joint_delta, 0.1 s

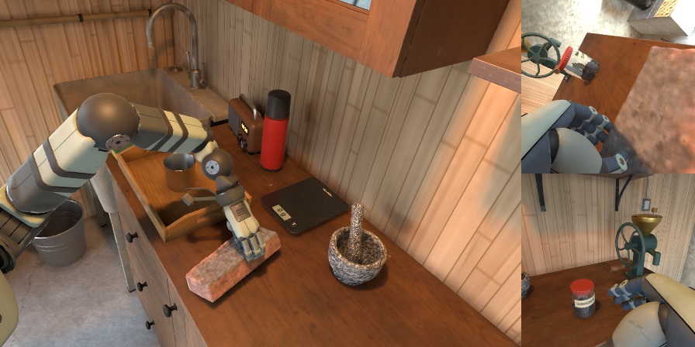R joints 146 53 67 119 40 -3 12, 492 -84 262, 14 75 -65, 99 -10 9, 81, tips 13 -10 103, 18 89 104, 3 90 105, -11 90 102. L joints 141 8 -50 99 -70 -14 -52, 497 348 73, 15 5 -99, -68 73 -7, 26, tips 14 -30 101, 18 -69 106, 3 -66 106, -10 -74 103. Torso joints 607. Camera 587 -187 705, -10 79 -61, 98 19 8

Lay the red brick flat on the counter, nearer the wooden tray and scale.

R501498500500501500502500 L489505505498505506498485t501487495i500523495m500514497r500503500
